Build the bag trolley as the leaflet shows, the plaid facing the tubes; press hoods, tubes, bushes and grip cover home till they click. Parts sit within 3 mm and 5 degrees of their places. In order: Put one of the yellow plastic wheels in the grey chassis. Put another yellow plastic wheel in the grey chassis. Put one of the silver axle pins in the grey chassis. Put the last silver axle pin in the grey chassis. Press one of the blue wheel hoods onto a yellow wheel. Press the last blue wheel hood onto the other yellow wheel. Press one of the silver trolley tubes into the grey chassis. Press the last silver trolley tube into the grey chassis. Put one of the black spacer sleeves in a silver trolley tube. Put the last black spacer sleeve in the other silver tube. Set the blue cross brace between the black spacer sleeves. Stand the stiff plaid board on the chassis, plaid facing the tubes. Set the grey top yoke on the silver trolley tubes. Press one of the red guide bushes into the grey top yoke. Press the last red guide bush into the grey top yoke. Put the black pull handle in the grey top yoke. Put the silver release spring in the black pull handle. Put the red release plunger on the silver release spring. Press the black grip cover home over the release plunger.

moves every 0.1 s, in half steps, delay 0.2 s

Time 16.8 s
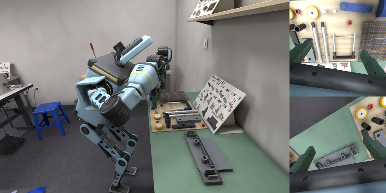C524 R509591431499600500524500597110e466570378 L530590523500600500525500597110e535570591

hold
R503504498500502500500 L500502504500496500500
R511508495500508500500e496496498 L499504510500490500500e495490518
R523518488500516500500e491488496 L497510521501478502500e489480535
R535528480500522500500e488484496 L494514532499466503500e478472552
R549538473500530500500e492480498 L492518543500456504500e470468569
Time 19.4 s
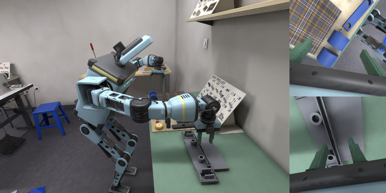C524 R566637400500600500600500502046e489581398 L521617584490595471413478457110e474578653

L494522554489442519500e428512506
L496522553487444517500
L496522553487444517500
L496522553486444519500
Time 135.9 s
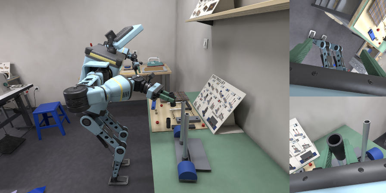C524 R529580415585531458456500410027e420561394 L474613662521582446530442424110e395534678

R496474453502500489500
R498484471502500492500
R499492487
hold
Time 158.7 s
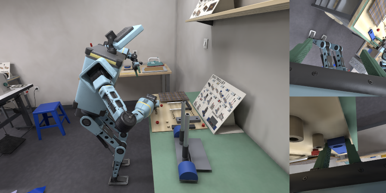C524 R506652532508570571401500511033e465614426 L474613662521582446530443424110e395534677

hold
hold
R502502499
hold
R503502501498500501500
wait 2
R499488498
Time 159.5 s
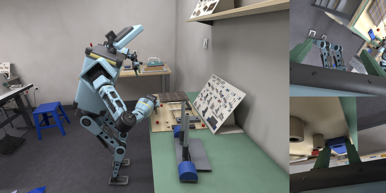C524 R506652532508570571401500511033e465614426 L474613662521582446530443424110e395534677

R500474496498504501500
R500462486495514508500
R499458472494526516500
R498450459492534521500
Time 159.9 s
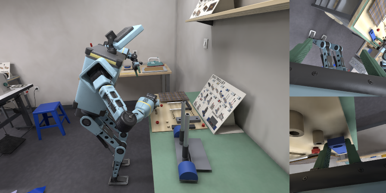C524 R506649531508570571401500512033e465613425 L474613662521582446530443424110e395534677

R498444452490540525500
R496440448487546527500
R496440448487546527500e510460479
R498442449487546525500
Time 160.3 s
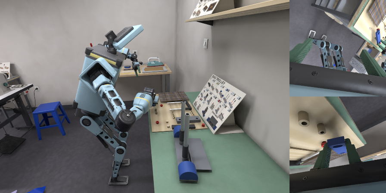C524 R506639523514576563408486536033e465608420 L474613662521582446530443424110e395534677

R500440448487548525500
R499442446486548523500
R501440445485548521500
R502440447487548520500
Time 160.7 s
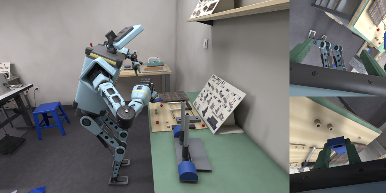C524 R505626511518585549431476568033e467600416 L474613662521582446530443424110e395534677

R502440447487548520500
R502440444486550519500
R505440445484550515500e525450498
R505440445483550514500e522430493
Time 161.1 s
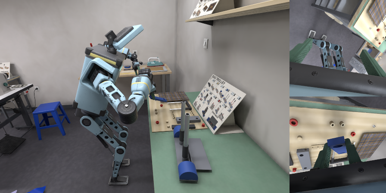C524 R505612499520593532465476591033e472592415 L474613662521582446530443424110e395534677

R507440444483550514500e514414489
R508442442483550511500e506410487
R510442441481550507500e501410490
R509442440480550506500e497420492
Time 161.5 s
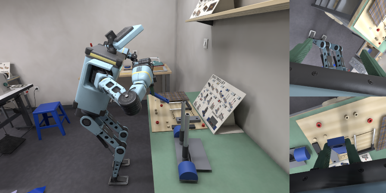C524 R506600487518598512504487599033e476577413 L474613662521582446530443424110e395534677

R511442439481552503500e492422495
R513448439478552500500e491430496
R517446437476552496500e487426499 Le500500500
R519450436477550493500e478422500
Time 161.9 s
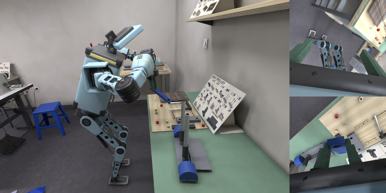C524 R508587473514599491542502591033e475559411 L474613662521582446530443424110e395534677

R521450432477550491500e473418503
R523454431476548489500e470420505
R526460429476548485500e472428508
R531466426475546480500e477446508
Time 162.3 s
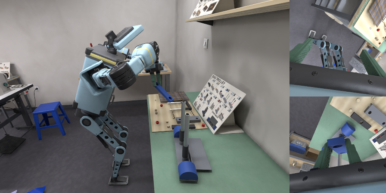C524 R512576459510595470574513566033e470542411 L474613662521582446530443424110e394534677

R534472424474544478500e481458507
R538484421476540477500e489476505
R540494422477536475500e494494499
R544504417479534471500e496508493
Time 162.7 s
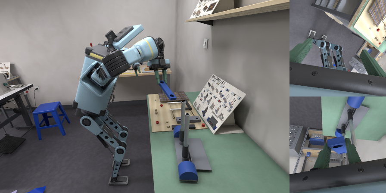C524 R519569443507586450594512533033e465530413 L474613662521582446530443424110e395534677

R548514415481532470500e499518491
R549526417483526470500e501522490
R548534419486522471500e503534486
R543536430488516474500e508544486
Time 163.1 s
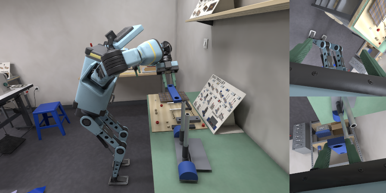C524 R528569425508576435600495506033e464530412 L474613662521582446530443424110e395534677

R536534441492512479500
R526524459493508485500
R517516475496504490500
R509508492
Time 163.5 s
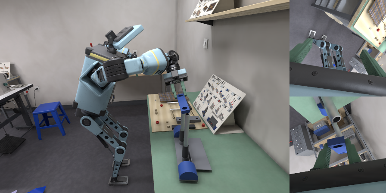C524 R537577409511568428597477493033e465538409 L474613662521582446530443424110e395534677

R502504499499500498500
hold
hold
R502502511
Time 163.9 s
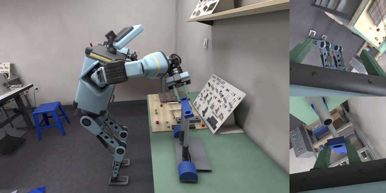C524 R539579405512566426596472491033e465539409 L474613662521582446530443424110e395534677

R502506525
R502508541499498503500
R503510550
R503512538
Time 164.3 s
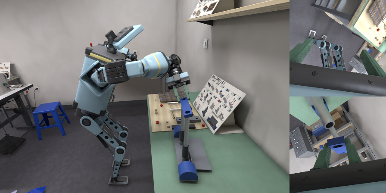C524 R539579408512566426596472491033e466539409 L474613662521582446530443424110e395534677

R501516521501500502500
R500514507e506496506
R501512502
R504506500
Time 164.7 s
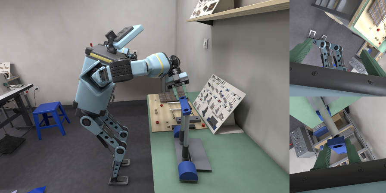C524 R539582416512567426596474492033e470539412 L474613662521582446530443424110e395534677

R504504500
R504502500
R504502500
R504500500
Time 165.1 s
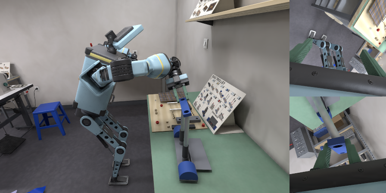C524 R540584416512567427596474492033e471539413 L474613662521582446530443424110e395534677

R504500500
R504502500501498509500
R504502500501498521500
R503504501502498525500
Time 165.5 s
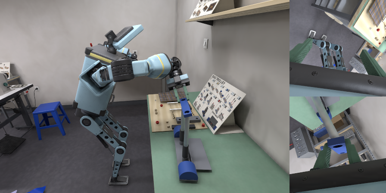C524 R541584416511567427596474491033e472539413 L474613662521582446530443424110e395534677

R503504501502498525500
R501506502501498523500
R500508500501500521500
R500504500501500513500
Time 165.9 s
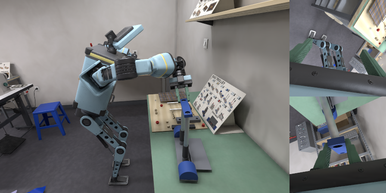C524 R541585416500569428599491491033e476538417 L474613662521582446530443424110e395534677

hold
hold
hold
R500514500
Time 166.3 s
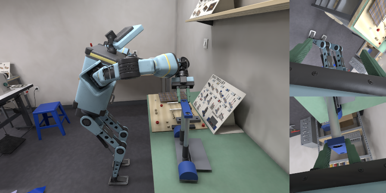C524 R541586416493569428600502491033e478538419 L474613662521582446530443424110e395534677

R500532500e503506501
R500554500e504514500
R500572500e509524499
R500586500e512532500
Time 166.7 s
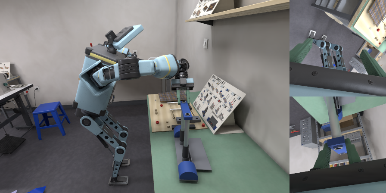C524 R541589416493569428600502491033e479539419 L474613662521582446530443424110e395534677

R500590500e513534501
R498592501e513538501
R500586500e512536504
R500576500e514532508
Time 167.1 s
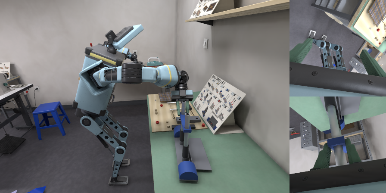C524 R541607416493569428600502491033e481546419 L474613662521582446530443424110e395534678

R498558501
R498538501
R500522500
R500510500
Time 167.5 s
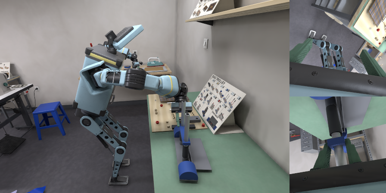C524 R540624416493569428600502491033e484553420 L474613662521582446530443424110e394534677

hold
hold
R500506500500500500514
hold
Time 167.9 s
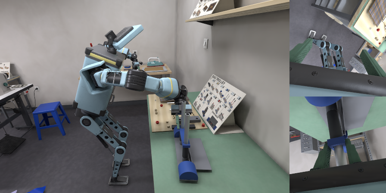C524 R540626416493569428600501491033e485554421 L474613662521582446530443424110e395534677

hold
hold
hold
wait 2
R501490509 L507502496499496506500
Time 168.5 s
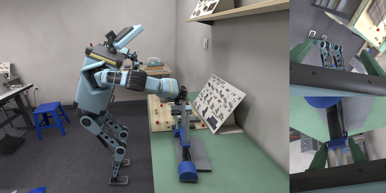C524 R540627416493569428600501491047e485554421 L474613662521582446530443424110e395534677

R500478522500498500500 L513504491496490512500
R498468534504496500500 L524506485493482519500
R493462538507490500500 L534508479491474527500
R478466536516478499500 L546510471488468536500
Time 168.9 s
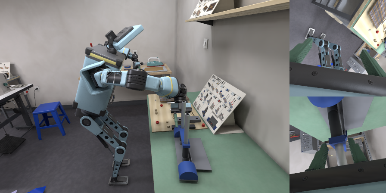C524 R540624419494569428600501492047e485553421 L476614661518582446537443427110e397534678

R462472529523468499500 L552512467484462541500
R449476521531460500500e410486429 L555512463483460544500
R442480513535454499500e393500426 L556510465484460546500
R438488506537450498500 L557510466484458546500
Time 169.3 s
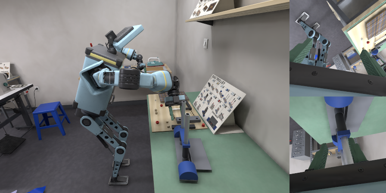C524 R535616427507579439599500511047e478549415 L486616654510580441569452446110e409538682

R437494502537450498500 L558510465486458545460
R434500497535452499500 L557508466486458545460
R435500494535452499500 L558506468484458546460
R435504494536452501500 L559506470484458546500
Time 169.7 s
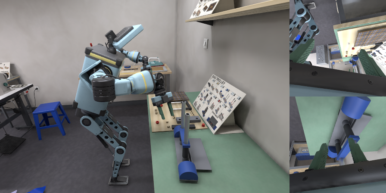C524 R521614428526591469589490545047e452554399 L499618647503576435594476476095e422553687

R433506495538450500500 L560506471484458546500e557594485
R431508496537450498500 L559504470484458546500
R430510497535450499500 L561504469484458546500
R429512500535452499500 L562506470486458545500
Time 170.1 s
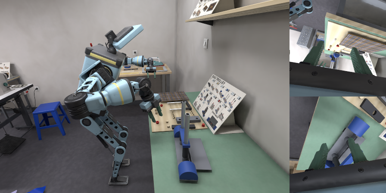C524 R506614428532595506567473569047e422569394 L511620640501567426599509509062e433576685

R432516501535454499500 L562508470486458545500
R440518503531458500500 L559508470483458544500
R450518503523466499500e471524514 L561508469483458544500
R463514502516476499500e483520511 L564510466486458545500
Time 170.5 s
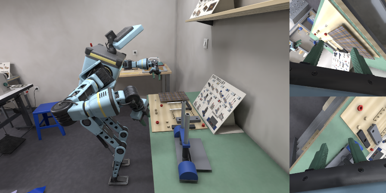C524 R491617428526588541540452578047e403579399 L525621633503559419582544536062e445587680

R478508502512484500500 L565510464485458543500
L562512460485458543500
L560516460485462540500
R500500500 L548512467489472531500
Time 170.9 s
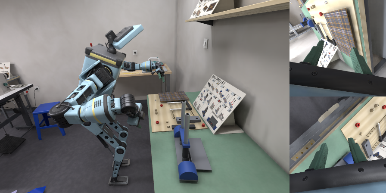C524 R484619429519582554526442577047e398583401 L538624625511552415548572550062e454593674

L533510474492480521500
L527508478494484516500e516492495
L524508478494484516500e518466505
L523510481494484516500e523448509
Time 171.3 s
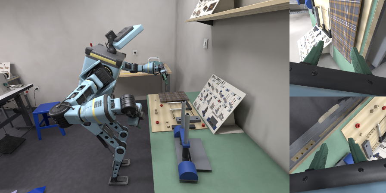C524 R484619429519582554526443577047e398583401 L548627618517548414521584551062e461596669

L525512479495484518500e527444504
L527514478495482518500e534450497
L527514478495484518500e532456491
L521514482497486514500e529466489
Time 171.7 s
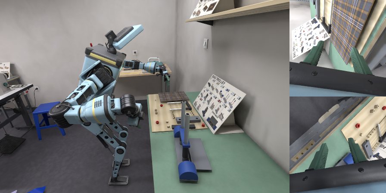C524 R484619429519582554526443578047e398583401 L554628613521547414504587548062e466586670

L516510488498490511500e520476490
hold
L502504499
hold
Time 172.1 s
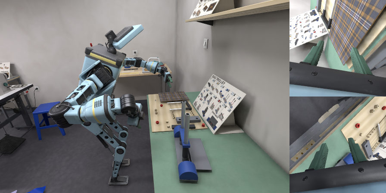C524 R484619429519582554526443578047e398583401 L558630610525546415491589546062e472579668

hold
L500486500
L500468500
L504452502
L505448504
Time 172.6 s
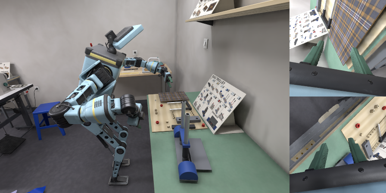C524 R484619429519582554526443578047e398583401 L558630609525546415491589546062e473578667

L507466503
R500500500500498500500 L509492504
L509528504
L509550504
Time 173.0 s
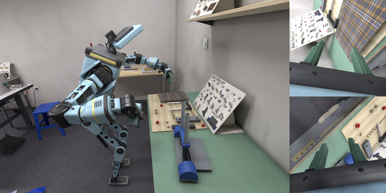C524 R484619429519582554526443578047e398583401 L559620610525546415492589546062e473569668

L509550504
L509536504
L507518503
L502506499
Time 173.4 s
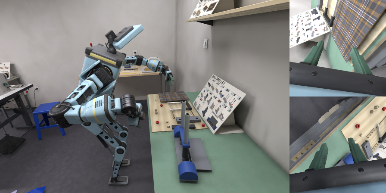C524 R484619429518582554526443578047e399583401 L561628611524546415492589546062e476574665

hold
hold
hold
hold
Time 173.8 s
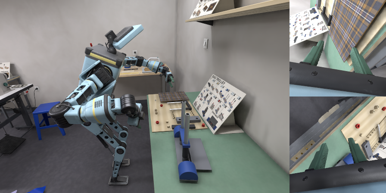C524 R484619429518582554526443578047e399583401 L562631611525546415492589546062e477576664

L500508500494502499500
L501518497489502498500
L502532492481500496500
L501540490474500493500
L501544490471502492500
